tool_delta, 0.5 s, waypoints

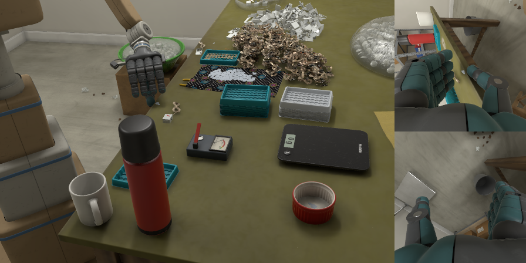R -532 541 406, 0 100 0, 88 0 47, 156, tips 0 -96 181, 43 93 184, 14 93 184, -14 93 184, -43 93 184. L -206 649 1192, 16 44 -88, -6 90 43, 33, tips 0 31 180, 43 -28 184, 14 -28 184, -14 -28 184, -43 -28 184. Camera 1413, -4 56 83, 100 7 0

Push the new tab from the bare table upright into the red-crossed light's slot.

R500500500 L496499502t500500500i500500500m500500500r500500500l500500500
